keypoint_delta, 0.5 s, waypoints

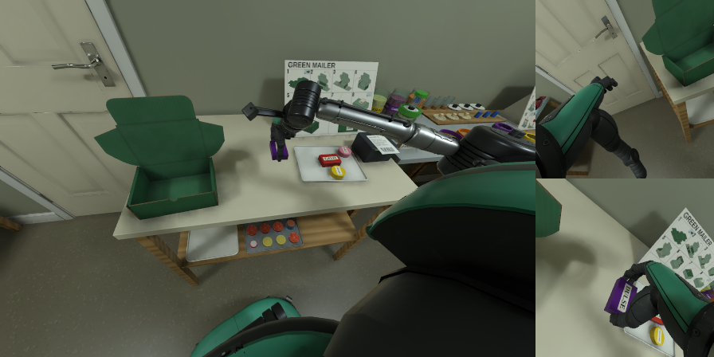R 54 349 433, 0 100 2, -10 -2 99, 65, tips 15 6 124, 24 85 125, 7 85 125, -10 43 56, -22 41 51. L -472 310 79, 7 98 20, 32 17 -93, 96, tips 16 36 106, 21 -130 107, 4 -130 108, -13 -131 105, -31 -125 83. Base. Head -30 42. Camera 483, 5 75 66, 100 -7 0

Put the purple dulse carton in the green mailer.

R314499414504500515491501483t501512500i500493500m500494500r500500500l500500500 L500500500t500500500i500500500m500500500r500500500l500500500 B500500500
